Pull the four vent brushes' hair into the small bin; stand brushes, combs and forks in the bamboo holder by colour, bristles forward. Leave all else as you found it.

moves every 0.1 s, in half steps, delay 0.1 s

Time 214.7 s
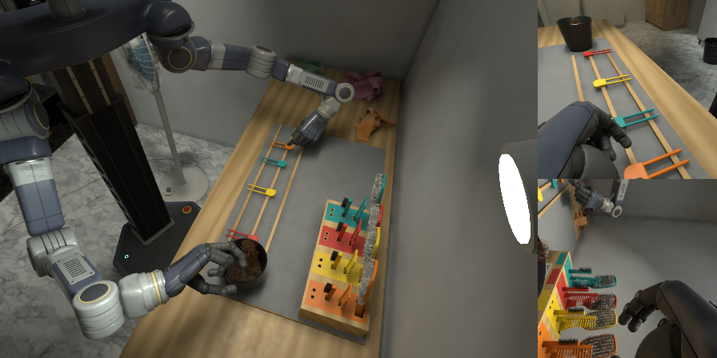C551 R494650309587547490529465589035t515522624i523571625m506571625r490541566l479539560e388667328 L534695456447583519536502593023t515479624i515427626m506457574r490460566l479461560e502640492

hold
L498514501
L497530502
L496532500
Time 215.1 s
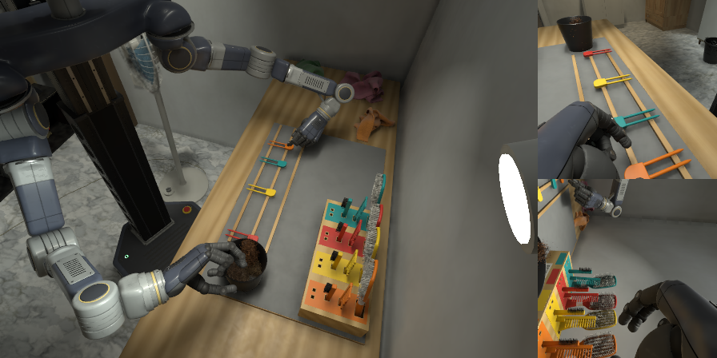C551 R494650309588547490529465589035t515522624i523571625m506571625r490541566l479539560e388667328 L534697456447583519536502593023t515479624i515427626m506457574r490460566l479461560e503642490

L497526499500498500500
L497524499
L498520501
L498510501
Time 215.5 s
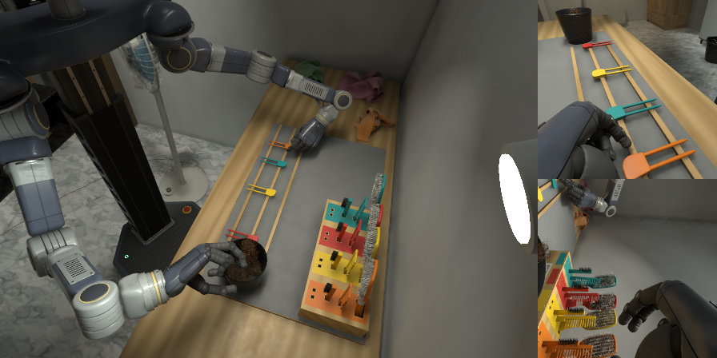C551 R494650309587547490529465589035t515522624i523571625m506571625r490541566l479539560e388667328 L534704456447583518535502594023t515479624i515427626m506457574r490460566l479461560e503644488

hold
L496500500
hold
Lt500495500i500505500
Lt500494500i500506500
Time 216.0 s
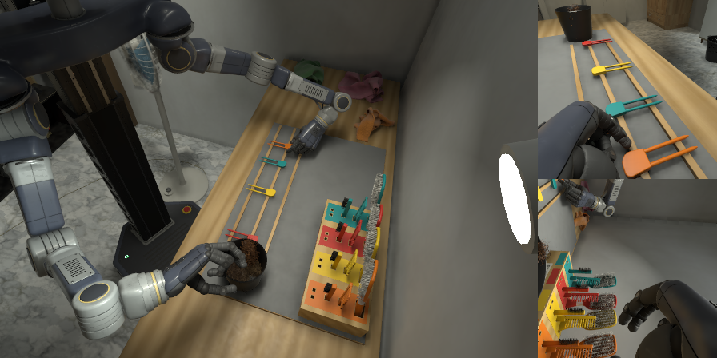C551 R494650309587547490529465589035t515522624i523571625m506571625r490541566l479539560e388667328 L534705456447583518535502594022t515478624i515427626m506457574r490460566l479461560e503644488

hold
Lt500495500i500507500
Lt500496500i500507500
Lt500496500i500508499
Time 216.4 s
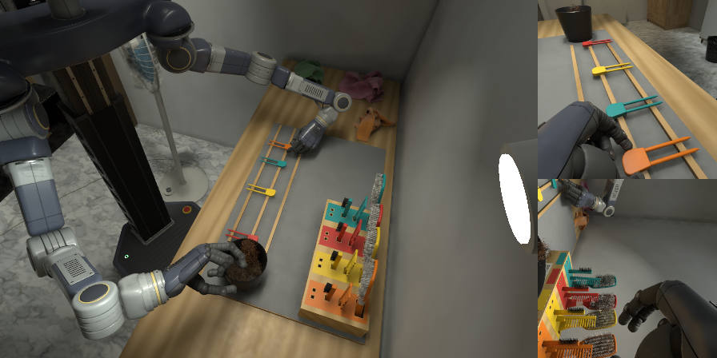C551 R494650309588547490529465589035t515522624i523571625m506571625r490541566l479539560e388667328 L534704456447583518535502594014t515473625i515431627m506457574r490460566l479461560e503644488

Lt501496499i501508498r500500499
Lt501490497i502512496m500500497r500500497l500500498
L497498502t501485495i502516495l501500497
L497482502m500500497r500500497e504488507
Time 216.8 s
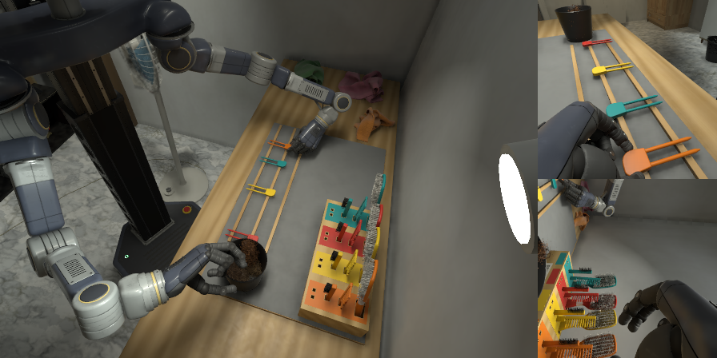C551 R494650309587547490529465589035t515522624i523571625m506571625r490541566l479539560e388667328 L534705456447583518535502594013t515473624i515434625m506456572r490460564l479461558e503644488

L497464499t501485496m500500497r500500497l501499497
L497458499m500500497r500500497
L497460499m500500497r500500497l500500498
L497474499m500500497r500500497l500500498
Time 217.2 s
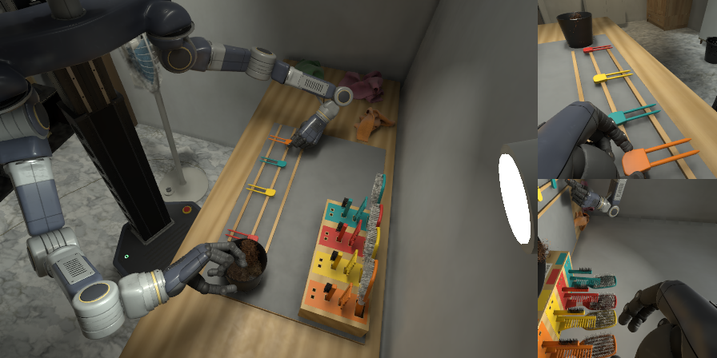C551 R494650309588547490529465589035t515522624i523571625m506571625r490541566l479539560e389667328 L534697456447583518536502593012t515472624i515434625m506456568r490460560l479460555e502641492

hold
Lm500500497r500499498l500499498
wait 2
Lm500499498r500499499l500499499
hold
L496500500
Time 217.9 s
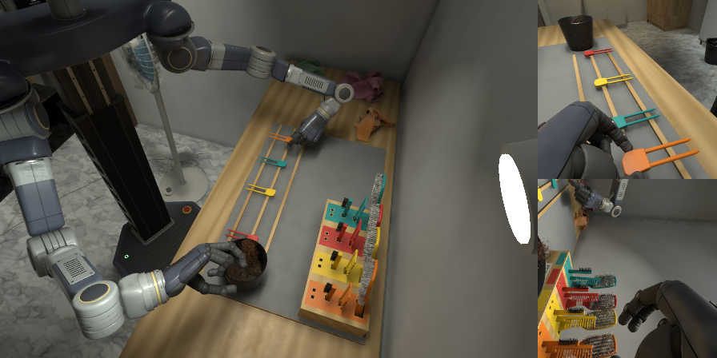C551 R494650309587547490529465589035t515522624i523571625m506571625r490541566l479539560e388667328 L534696456447583518535502593013t515472624i515434625m506455563r490459557l478459552e502641492

Lr499499499l500500499
hold
hold
L496466500493500481500
L492436495485500462500e452490573
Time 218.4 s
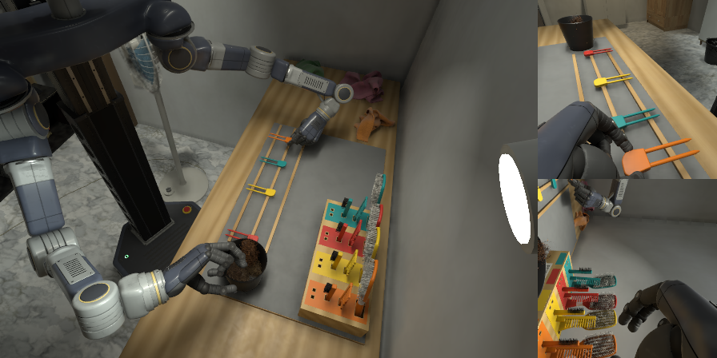C551 R494650309587547490529465589035t515522624i523571625m506571625r490541566l479539560e388667328 L534695456448584518536502593013t515472624i515434625m506455563r490458556l478459551e500640496

L490432466484498456500e456492561
L493444429484498460500e472502530
L495454403486498464500e493502507
L497462391487498468500
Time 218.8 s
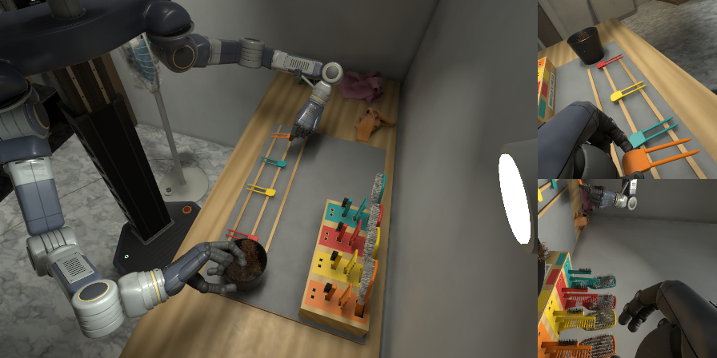C551 R493650309588547490529465589035t515522624i523571625m506571625r490541566l479539560e389667328 L534682445478597507535502594013t515472624i515434625m506455563r490458556l478459551e493640504

L497464388487498468500
L497464388487498468500
L496464389487498468500e524500471
L496464389487500468500e529492467
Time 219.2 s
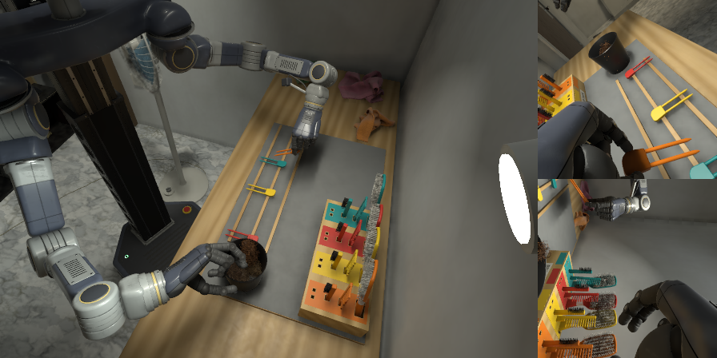C551 R494650309587547490529465589035t515522624i523571625m506571625r490541566l479539560e389667328 L535675420502600498534501594013t515472624i515434625m506455563r490458556l478459551e497641499

L496466389487500468500e532492461
L496468389488498470500e534494452
L496472386488498470500e535492447
L496478386488500470500e535490440
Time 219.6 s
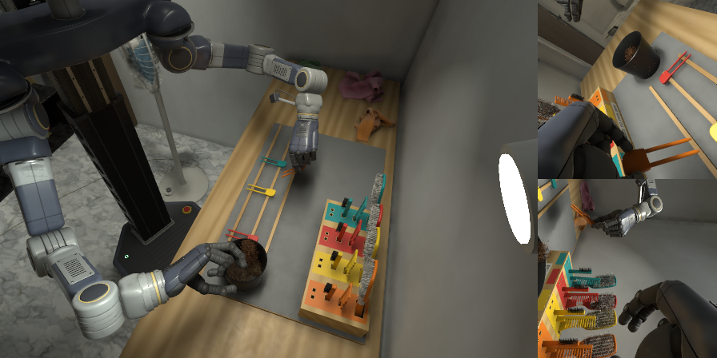C551 R494650309587547490529465589035t515522624i523571625m506571625r490541566l479539560e388667328 L535667394526596489534502594013t515472624i515434625m506455563r490458556l478459551e505638489

L493486386488500470500e534490431
L495492385489498471500
L495496385489498471500
L495500385489498471500
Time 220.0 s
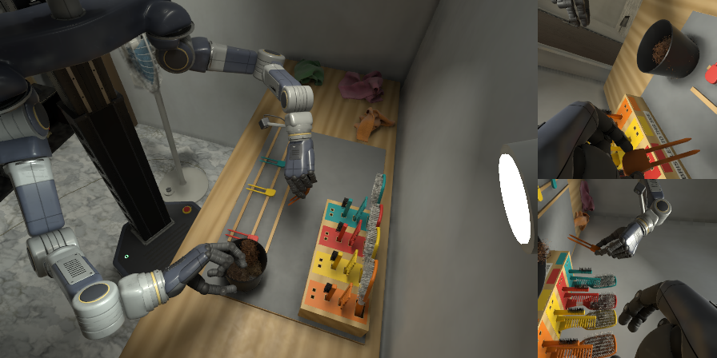C551 R494650309587547490529465589035t515522624i523571625m506571625r490541566l479539560e388667328 L535664368546587481534502594013t515472624i515434625m506455563r490458556l478459551e512637473

L494500383490498473500
L494502383490500473500
L497502383489500471500e500498400
L498504385490498473500
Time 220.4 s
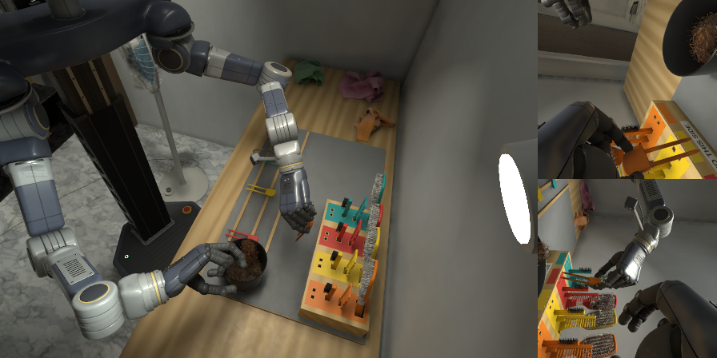C551 R494650309587547490529465589035t515522624i523571625m506571625r490541566l479539560e388667328 L535663341562574475534503594013t515472624i515434625m506455563r490458556l478459551e514636452

L498506390490498473500
L501512402491498475500
L510524437494498480500
L517534475497500488500
